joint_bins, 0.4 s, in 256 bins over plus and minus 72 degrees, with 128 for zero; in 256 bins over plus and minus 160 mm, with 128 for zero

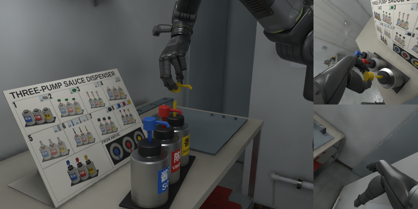R joints -55 145 54 48 138 -65 -31, 629 -316 370, 0 0 -100, 83 56 0, 96, tips 15 -12 123, 21 106 124, 4 106 125, -13 107 122, -28 104 102. L joints 5 130 -17 122 109 -97 138, 204 483 249, -18 -16 -97, 57 -82 3, 23, tips 14 -27 124, 23 -65 125, 6 -63 125, -10 -43 56, -22 -42 51. Torso joints 332. Base. Camera -548 831 421, 90 -35 -27, -36 -93 0

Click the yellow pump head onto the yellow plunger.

128 128 128 128 128 128 128 255 128 128 128 128 128 128 128 128 128 128 128 128 128 128 128 126 125 126 129 125 131 131 20 128 128 128 128 128 128 128 128 128 128 128 128 128 128 128 128 128 128 128
